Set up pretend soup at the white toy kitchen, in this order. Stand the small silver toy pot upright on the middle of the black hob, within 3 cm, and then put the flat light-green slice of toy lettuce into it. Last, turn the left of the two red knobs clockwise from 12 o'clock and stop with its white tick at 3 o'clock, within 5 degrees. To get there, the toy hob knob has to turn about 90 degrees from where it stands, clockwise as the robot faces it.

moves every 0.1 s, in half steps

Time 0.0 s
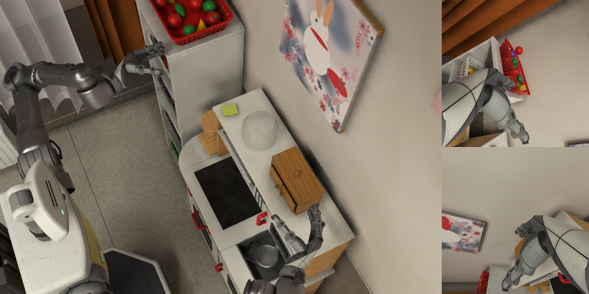C562 R549808367469487594587535533104t509490633i525612635m507613635r489613631e496883296 L450808495598487511508475403104t509510633i525388635m507387635r489387631e331840496

R498498497 L498498497
Li499500500m500502500
Li497500500m499521498r499511501
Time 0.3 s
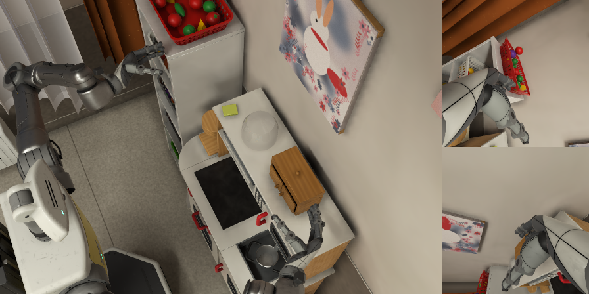C562 R549808367469488594587535533104t509490633i525612635m507613635r489613631e496882296 L450808495598487511508475403104t509510633i525387635m507388635r489387631e331840496

Li494500500m498547484r499545493
Li493500500m500557458r500563468
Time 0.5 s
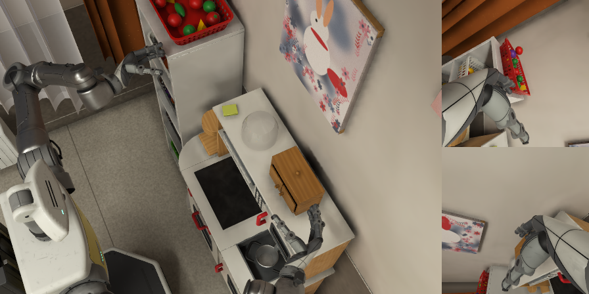C562 R549808367469488594587535533104t509490633i525612635m507613635r489613631e496882296 L450808495598487511508475403093t509510633i522388635m505413631r488406632e331840496

Lm501540455r501552444
R499498498 Lm502516469r502523451
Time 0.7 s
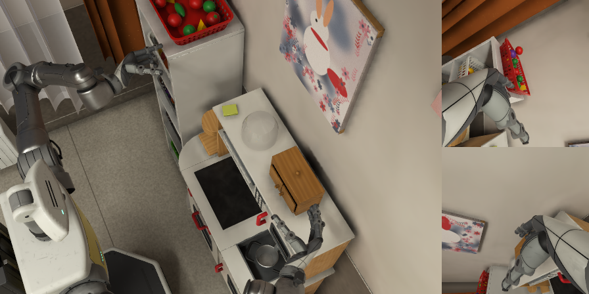C562 R549808367469488594587535533104t509490633i525612635m507613635r489613631e496882296 L450808495598487511508475403075t509510633i517388635m506449597r488453598e331840496

Lm501504488
Lm500501493r500500492
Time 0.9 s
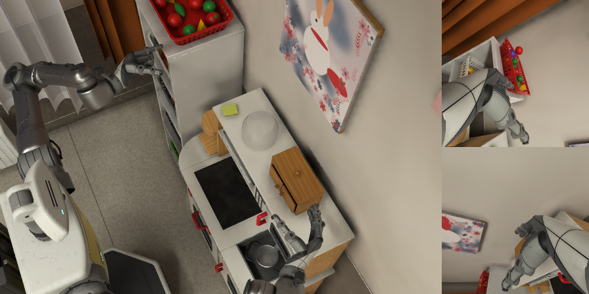C562 R549808367469488594587535533104t509490633i525612635m507613635r489613631e496882296 L450808495598487511508475403073t509510633i517389635m507453586r489457574e331840497

Lm500500495
L495498491496504500500
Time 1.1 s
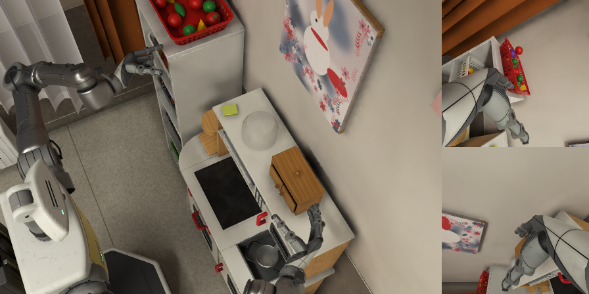C562 R549808367469488594587535533104t509490633i525612635m507613635r489613631e496882296 L450808495598487511508475403073t509510633i517389635m506453582r489457572e331840497

L492502482488512500500
L490508467478524501500
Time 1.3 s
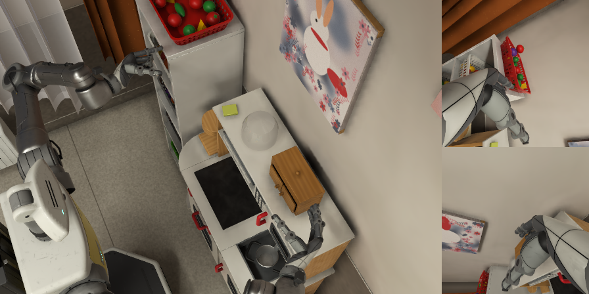C562 R549808367469488594587535533104t509490633i525612635m507613635r489613631e496882296 L450809493599487508504472404073t509510633i517389635m507453581r489457572e330841496

L487518454464534502500
L490526446454538504500
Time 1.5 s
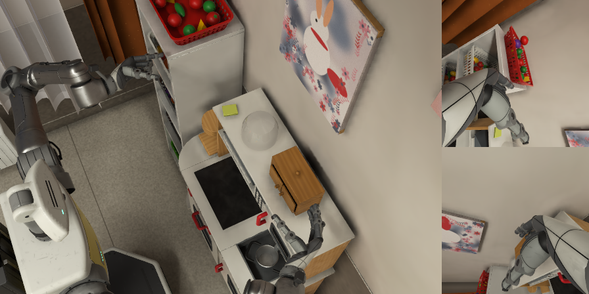C562 R549808367469488594587535533104t509490633i525612635m507613635r489613631e496882296 L449811489599489499494460409073t509510633i517389635m507453581r489457572e327843494

L494532441446540506500
R499500498 L498538441440538509500
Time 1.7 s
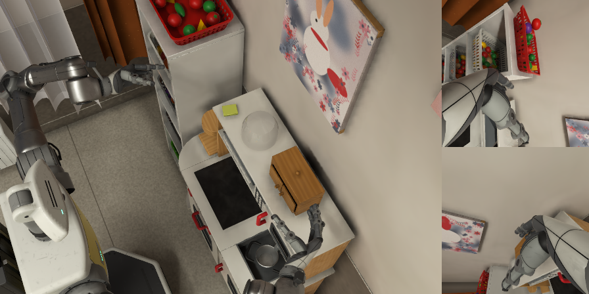C562 R549808367469488594587535533104t509490633i525612635m507613635r489613631e496882296 L448814482599489487483443419073t509510633i517389635m507453581r489457572e325846492

L504540442437534511500
L508540442436532514500e504510500
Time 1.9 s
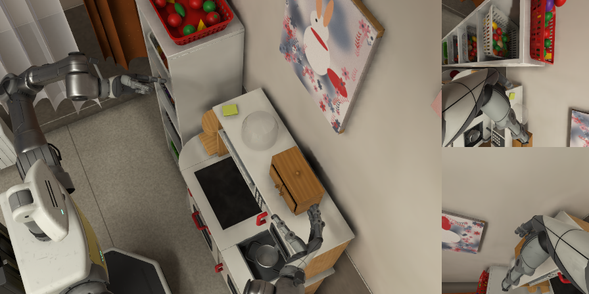C562 R549808367469488594587535533104t509490633i525612635m507613635r489613631e496882296 L448817478597489480478430432073t509510633i517389635m507453581r489457572e324848491

L511540443436530516500
L513538442435526519500
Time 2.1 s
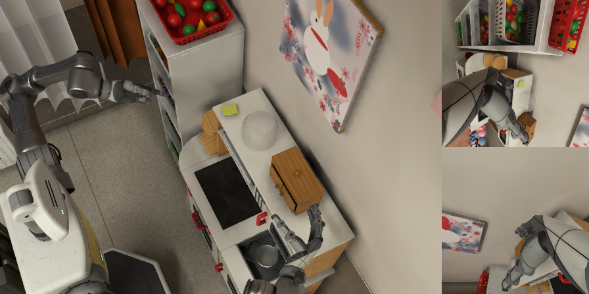C562 R549808367469488594587535533104t509490633i525612635m507613635r489613631e496882296 L449823470595489471476412458073t509510633i517389635m507453581r489457572e325849491

L514534444435522519500
L516532447434518522500
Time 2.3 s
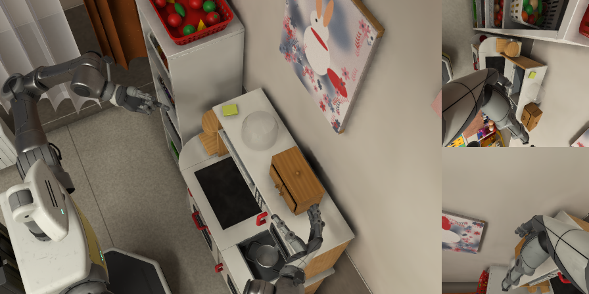C562 R549809367469488594587535533104t509490633i525612635m507613635r489613631e496882296 L451827464593487467480404481073t509510633i517389635m507453581r489457572e328850492

L517528449433516525500
L520526451434512526500
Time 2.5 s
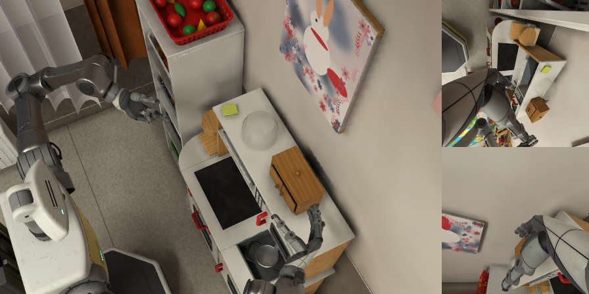C562 R549809367469488594587535533104t509490633i525612635m507613635r489613631e496882296 L453830459593487465488401506073t509510633i517389635m507453581r489457572e331851494

L522522455435508528500
L523520459435504531500
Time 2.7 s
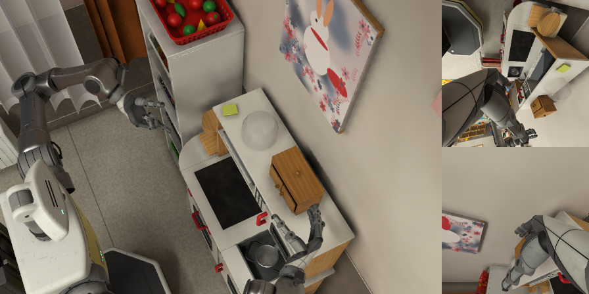C562 R549809367469488594587535533104t509490633i525612635m507613635r489613631e496882296 L454832456593488465496403523073t509510633i517389635m507453581r489457572e335852495

L524520461436502532500
L526522464437498534500
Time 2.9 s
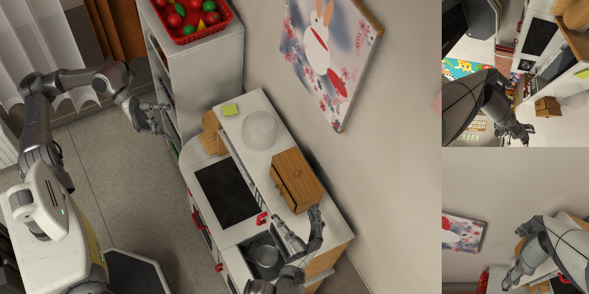C562 R549809367469488594587535533104t509490633i525612635m507613635r489613631e496882296 L457834452594490467507411546073t509510633i517389635m507453581r489457572e340853496

L529522467439496538500
L530522469440492539500
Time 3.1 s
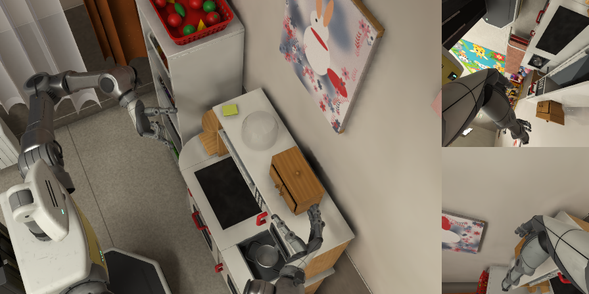C562 R549809367469488594587535533104t509490633i525612635m507613635r489613631e496882296 L461837448596497471519430569073t509510633i517389635m507453581r489457572e344855497

L531524470442490540500
L530528471445490541500
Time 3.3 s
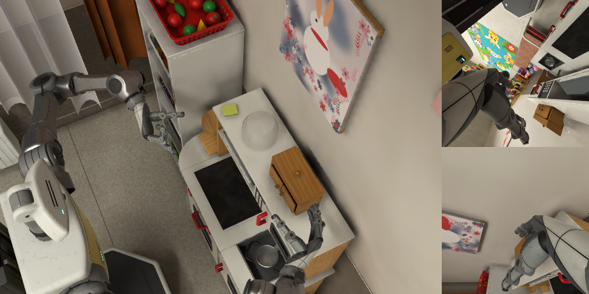C562 R549809367469488594587535533104t509490633i525612635m507613635r489613631e496882296 L465840445596505474525449582073t509510633i517389635m507453581r489457572e349856497

L531530473447488544500
L531532473448486546500
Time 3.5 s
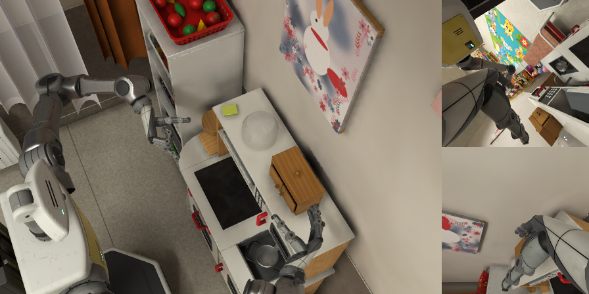C562 R549809367469488594587535533104t509490633i525612635m507613635r489613631e496882296 L468844442596516476528471592073t509510633i517389635m507453581r489457572e353857498

L532536472449484548500
L531540470451484547500
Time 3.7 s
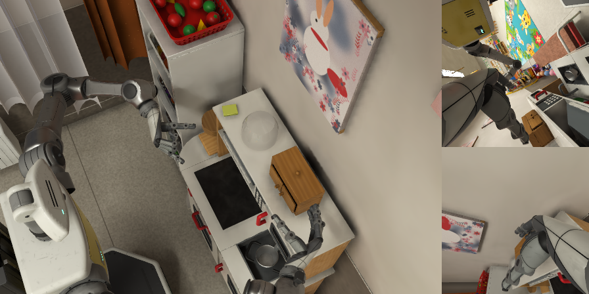C562 R549809367469488594587535533104t509490633i525612635m507613635r489613631e496882296 L471848440593528477526493596073t509510633i517389635m507453581r489457572e357858498

L530542471451484547500
L529544470452482549500
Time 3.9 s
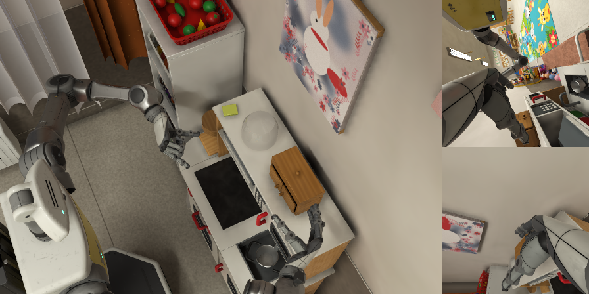C562 R549809367469488594587535533104t509490633i525612635m507613635r489613631e496882296 L475853437589540476519515597073t509510633i517389635m507453581r489457572e360859498

L528546468455482549500
L528550468455480549500e534518494
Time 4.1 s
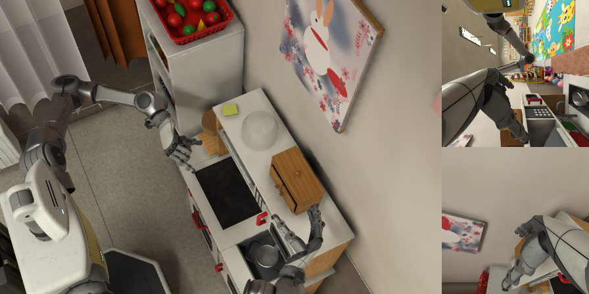C562 R549809367469488594587535533104t509490633i525612635m507613635r489613631e496882296 L477857434584549475511530595073t509510633i517389635m507453581r489457572e364860498

L527552466455478549500
L526556464455478549500
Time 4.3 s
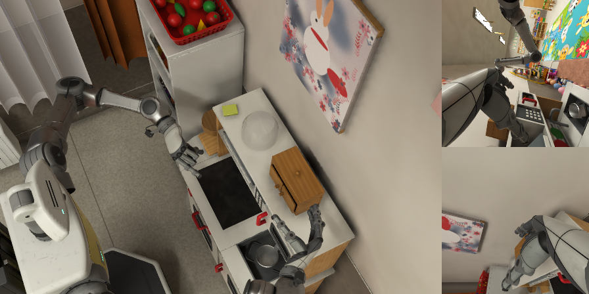C562 R549809367469488594587535533104t509490633i525612635m507613635r489613631e496883296 L481865430573561471494549587073t509510633i517389635m507453581r489457572e367862498

L525558463455478549500
L524560461455476549500
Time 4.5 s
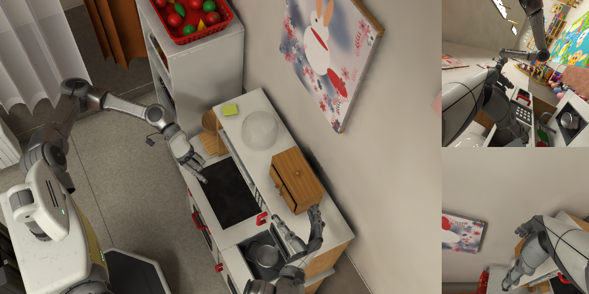C562 R549809367469488594587535533104t509490633i525612635m507613635r489613631e496882296 L483871426564568465477560577073t509510633i517389635m507453581r489457572e370863497

L523560459456474548500
L522562458455472547500
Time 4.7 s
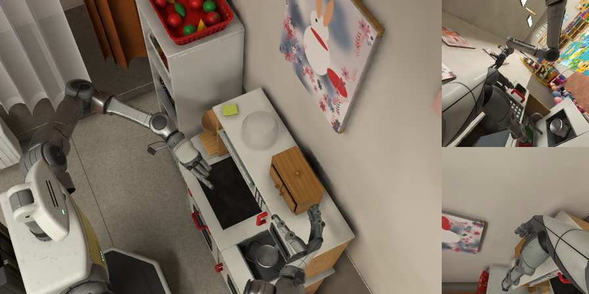C562 R549809367469488594587535533104t509490633i525612635m507613635r489613631e496882296 L485878421554573459459566563073t509510633i517389635m507453581r489457572e373864496

L523564457454470545500
L525568456454468545500
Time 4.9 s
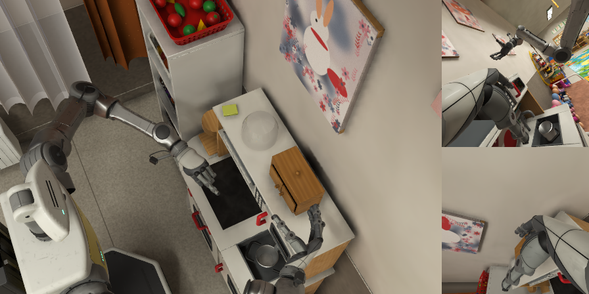C562 R549809367469488594587535533104t509490633i525612635m507613635r489613631e496882296 L488885417546574451442567547073t509510633i517389635m507453581r489457572e376866495

L524568454456466544500
L527568455457462541500
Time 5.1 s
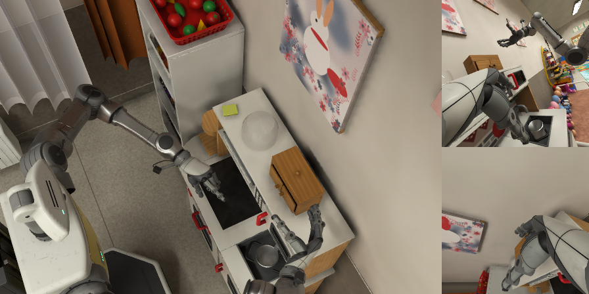C562 R549809367469488594587535533104t509490633i525612635m507613635r489613631e496882296 L490892412540573444427562528073t509510633i517389635m507453581r489457572e380869493

L531566454460458539500
L538570453462454538500
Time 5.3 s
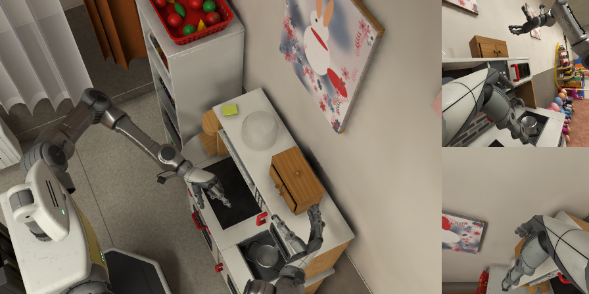C562 R549809367469488594587535533104t509490633i525612635m507613635r489613631e496882296 L494899407538569439416553508073t509510633i517389635m507453581r489457572e384872491

L546570455465450536500e563536461
L554574457472446535500e575542450
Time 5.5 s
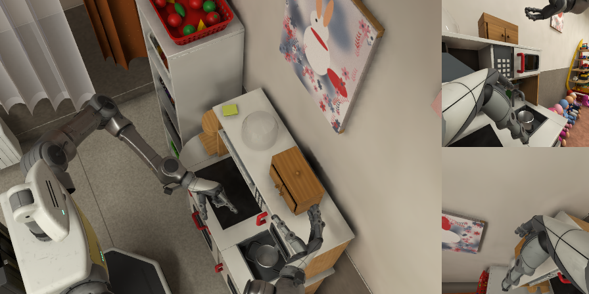C562 R549809367469488594587535533104t509490633i525612635m507613635r489613631e496882296 L498907402539566436410541486073t509510633i517389635m507453581r489457572e390876487

L562572460479442535500e583546436
L567574459487438538500e592548419
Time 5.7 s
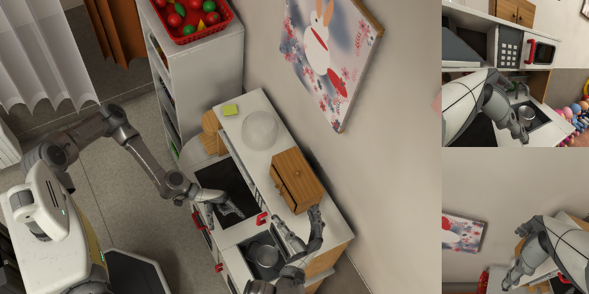C562 R549809367469488594587535533104t509490633i525612635m507613635r489613631e496883296 L505915398543566438410527465073t509510633i517389635m507453581r489457572e398880481

L573572458496438537500e602546400
L575566457501438538500e608542383
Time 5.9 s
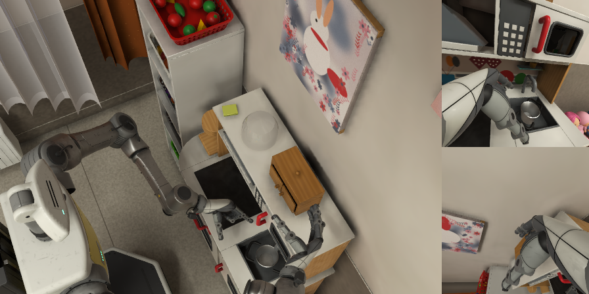C562 R549809367469488594587535533104t509490633i525612635m507613635r489613631e496882296 L513923394547570446417514446073t509510633i517389635m507453581r489457572e408885471

L576556456505438536500e609534365
L568544458508442534500e600524361
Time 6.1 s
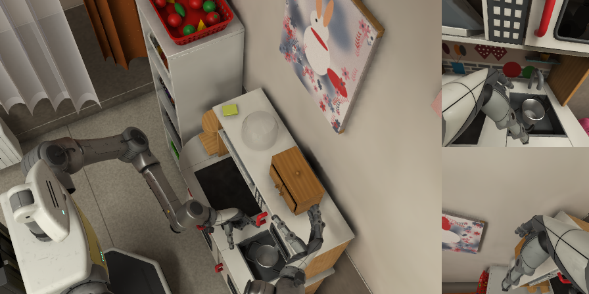C562 R549809366469487594587535533104t509490633i525612635m507613635r489613631e496882296 L521929390548576456429503429073t509510633i517389635m507453581r489457572e419889458

L559530462508446530500e588512364
L543520471507454524500e569502379
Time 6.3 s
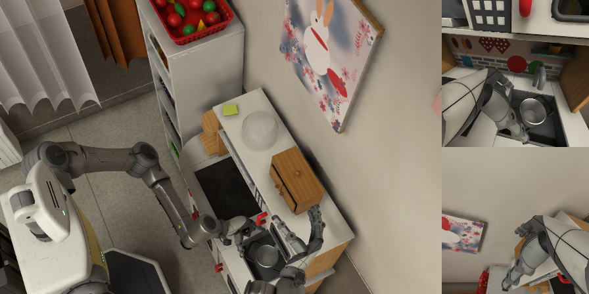C562 R549809366469487594587535533104t509490633i525612635m507613635r489613631e496883296 L528934387546582466444498417073t509510633i517389635m507453581r489457572e428891445

L533512477507460517500e553496396
L522508483507466512500e540492413
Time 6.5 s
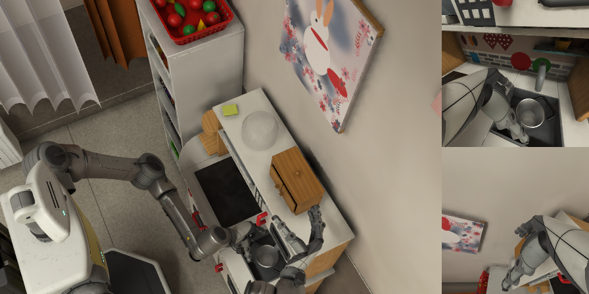C562 R549809366469487594587535533104t509490633i525612635m507613635r489613631e496882296 L531935385545585473454496412073t509510633i517389635m507453581r489457572e433890434

L515504487505472509500
L509502492503482505500
